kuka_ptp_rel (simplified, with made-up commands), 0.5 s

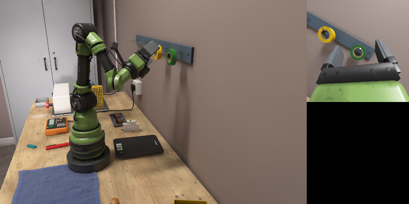R joints 47 3 144 68 135 -60, 253 -47 463, 77 42 48, 6 -79 60, 85. Camera 47 -878 579, 24 91 -34, 97 -25 1

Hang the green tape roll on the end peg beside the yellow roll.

PTP_REL {A1 2.38, A2 -1.93, A3 0.53, A4 -2.21, A5 1.20, A6 1.10}
